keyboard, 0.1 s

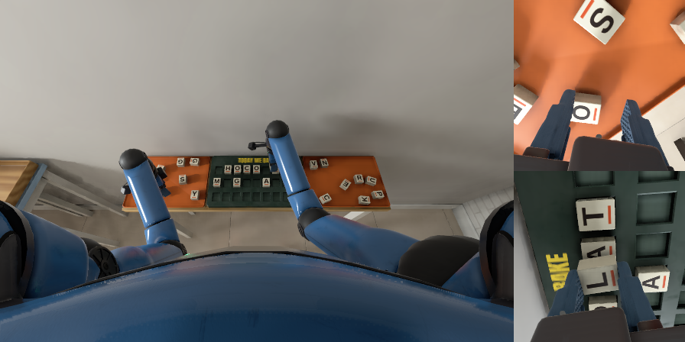R 70 753 431, 1 100 0, 12 -1 -99, 37. L -386 764 325, 1 100 0, 58 0 -82, 50. Base. Head 0 62. Camera 821, 0 88 47, 100 0 0

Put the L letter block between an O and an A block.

R> a7 e2 x37 L> a5 f1 q1
